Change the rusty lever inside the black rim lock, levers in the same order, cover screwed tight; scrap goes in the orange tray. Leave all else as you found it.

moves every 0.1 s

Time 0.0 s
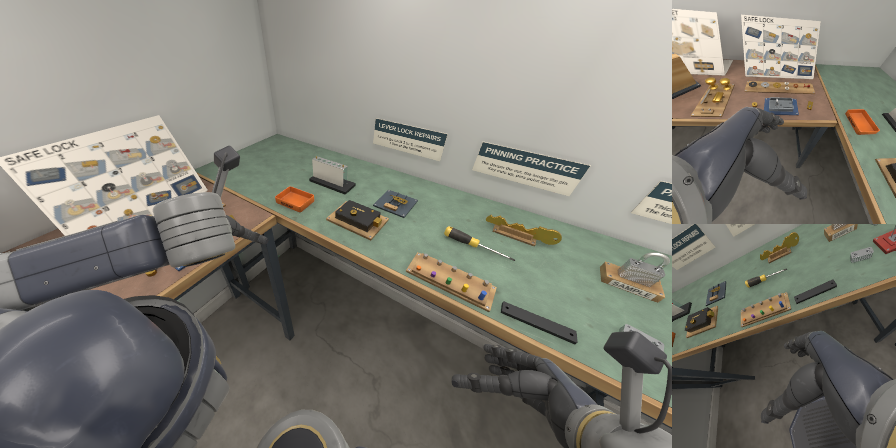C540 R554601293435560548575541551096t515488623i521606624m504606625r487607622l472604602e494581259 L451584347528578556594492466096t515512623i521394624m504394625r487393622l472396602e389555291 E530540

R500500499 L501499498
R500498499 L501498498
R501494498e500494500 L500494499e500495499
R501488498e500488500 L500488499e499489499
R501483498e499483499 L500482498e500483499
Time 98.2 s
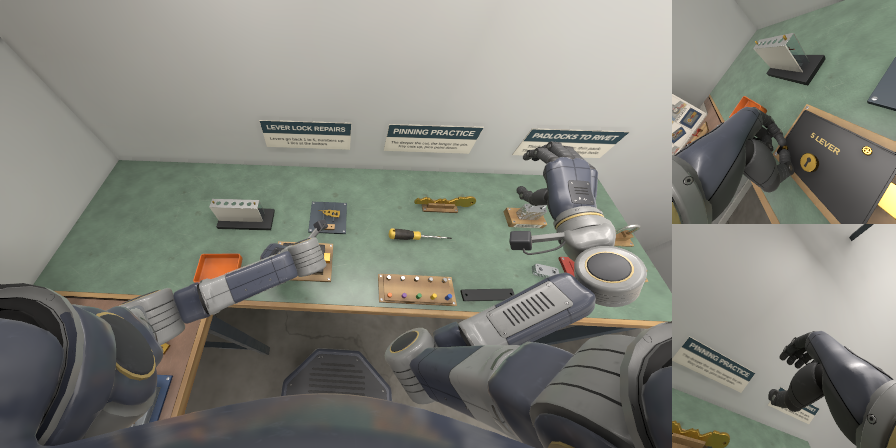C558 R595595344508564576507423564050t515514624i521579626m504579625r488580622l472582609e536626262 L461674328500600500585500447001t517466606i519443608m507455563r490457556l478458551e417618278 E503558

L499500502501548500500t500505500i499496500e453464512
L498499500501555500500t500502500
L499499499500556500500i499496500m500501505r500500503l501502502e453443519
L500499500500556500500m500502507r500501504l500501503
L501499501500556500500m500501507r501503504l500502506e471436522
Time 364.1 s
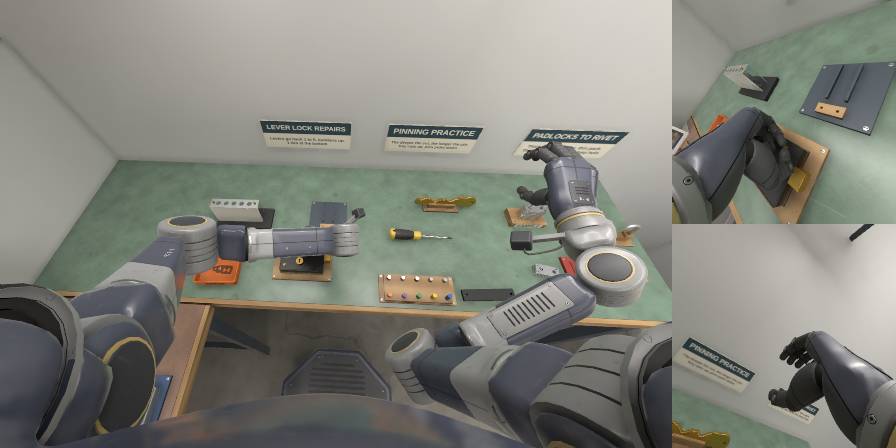C558 R595594344508564576507423564050t515514624i521579626m504579625r488580622l472582609e536627262 L484675342500600500573500432000t518464605i519445608m506457571r490460563l479461557e433602308 E503558

L501500501500557499500t500498499r500499498
L501500500500558500500i501504497e459465507
L501500499501557500500t500495499i501506497m500499498r500500498l500500499e464458509
L501500499500556500500l500500498
L500501499499556500500t501494498i501507497m500499498r499499498
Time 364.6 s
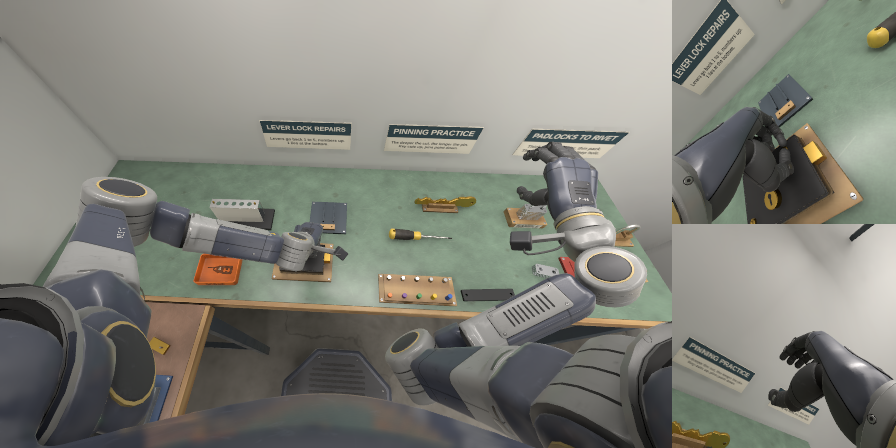C558 R595595344508564576507423564050t515514624i521579626m504579625r488580622l472582609e536627261 L484675343500600500476500403000t517464606i519445608m506456568r490459560l479460555e413583312 E503558

L500501499500556500500
L500501499501556500500t501493497i501509495m500500498r500499498l500499498
L501501499500556500500
L501501499500556500500t500492496i502510494m500500498r500499498
L501501499500556500500e524489513
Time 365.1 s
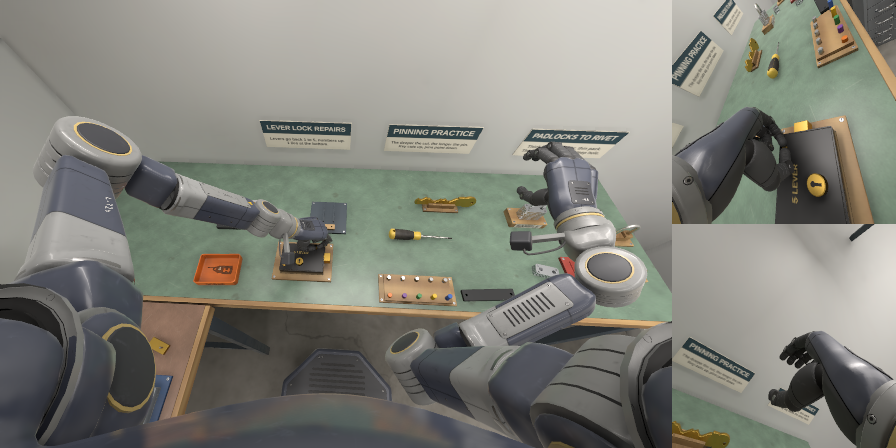C558 R595595344508564576507423564050t515514624i521579626m504579625r488580622l472582609e536627261 L485675343500600501403500474000t518464606i520445609m506456565r490458558l478459553e415563318 E503558

L502500499500556500500i502511493m500500498r500499498l500499499e520509508
L502500498500556500500e516525503
L502500498500555500500e518535500
L500501498500555501500
L500501498500555501500e546523506
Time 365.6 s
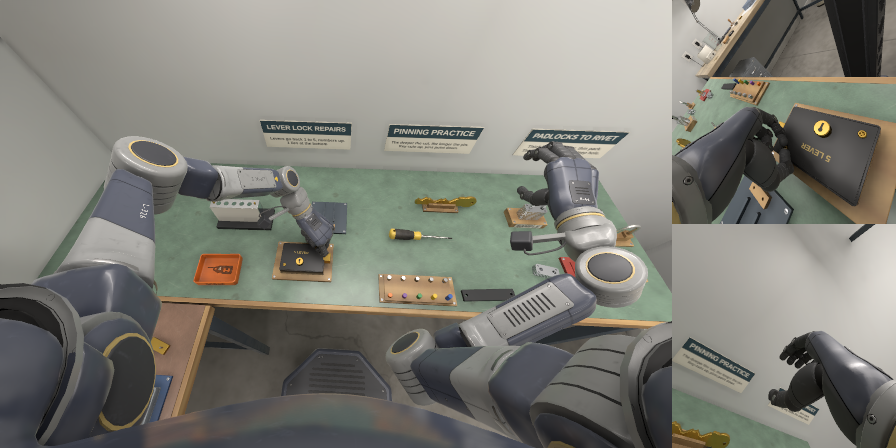C558 R595594344508564576507423564050t515514624i521579626m504579625r488580622l472582609e537627261 L486675342500600500430500571000t517464606i521445609m506456564r490457556l478458552e427573321 E503558

L500501498500556501500
L500501498500556500500
L499501498500556500500e553509499
L499501498500556500500t501493497i500510494m500499499l500500499
L499501498500556500500t500497499i499504498m500500499l500500499e537502496
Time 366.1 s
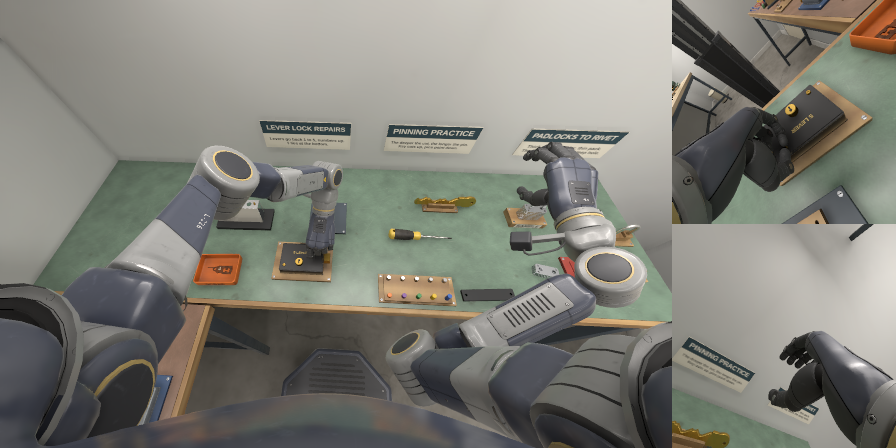C558 R595595344508564576507423564050t515514624i521579626m504579625r488580622l472582609e536627261 L485675341500600500527500596000t518464606i522445609m506455563r490457556l478458551e453578322 E503558

L499501498501553500500t500501500i500499500m500501500l500500501e523500498
L500501499501518500500t500502500i500498500m500501501l500500501
L502501499500474499500t500504501i501496500
L501500500500450499500t500505500i500495500
L500500500500444499500t500503500i499492500m500500504r500502503l501502502
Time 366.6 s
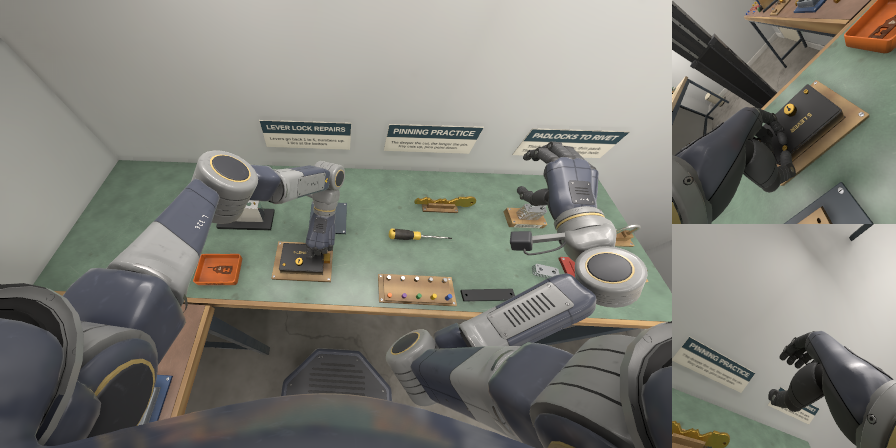C558 R595595344508564576507423564050t515514624i521579626m504579625r488580622l472582609e536627261 L485675342500600500510500600005t518468606i521441608m506456564r490457556l478458552e453580322 E503558

L499500499500444499500t499500500i498493500m500500506r500503504l501501502
L499500499500444500500i497495500m500501507r500502506l501502505
L500500500500444500500i497497500m500500506
L500500500500444499500i497497500m500500505r500500506l500501505
L499500500500444499500t501498499i500502500m500500502r500500503
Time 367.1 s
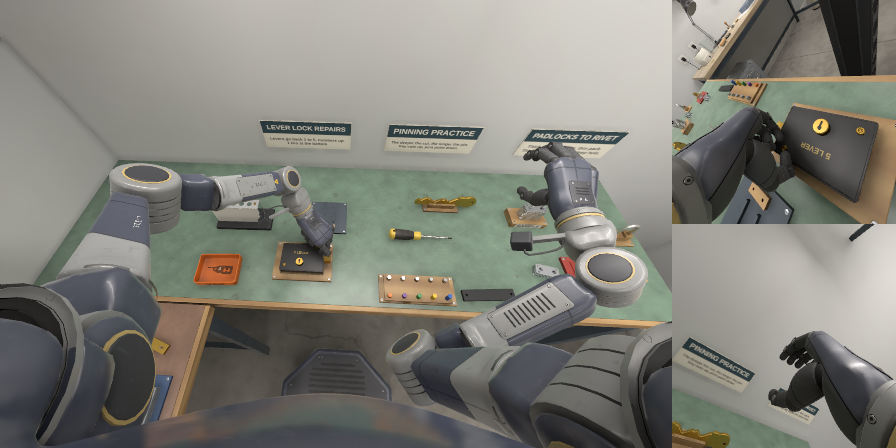C558 R595594344508564576507423564050t515514624i521579626m504579625r488580622l472582609e537627261 L485675342500600500418500557007t517468606i518435607m506457574r490460565l478461558e424581317 E503558

L499499500500444500500t501495498i501505499m500500498r500500499l500500499e453491481
Re498498504 L499499500501446500500t501493497i501508498m500500497l501499497
L499500499501448500500t501494498i501506498m500500497r500500497
L499499499500458499500t500505502i500498502m500500502r500500502l500500502
L501499499500471499500t500507503m500500502r500500502l500501503
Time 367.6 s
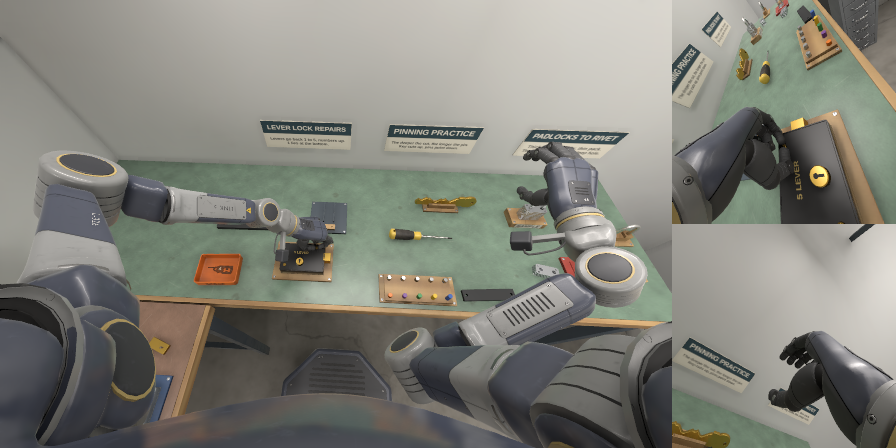C558 R595594344508564576507423564050t515514624i521579626m504579625r488580622l472582609e536626262 L485675342500600499404500471001t518465605i519440607m506457572r490460564l479461558e408571313 E503558

L502500499501479500500i499496502m500500502
L501499499501481500500t499502501m500500502r500500502
L500499500500481500500e520485512
L500500501500481500500e510496505
L499500500500472500500e507502503
